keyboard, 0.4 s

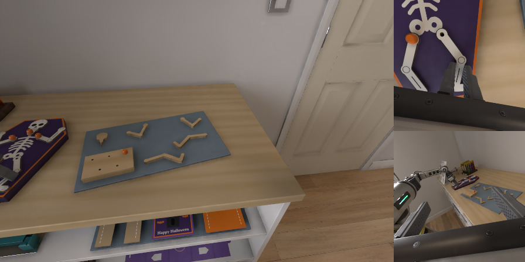R 301 87 201, -97 7 24, 25 11 96, 110. L -455 366 289, 7 96 28, 97 0 -25, 15. Camera 401, 0 63 78, 100 0 0

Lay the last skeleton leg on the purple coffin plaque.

L> f1 z15
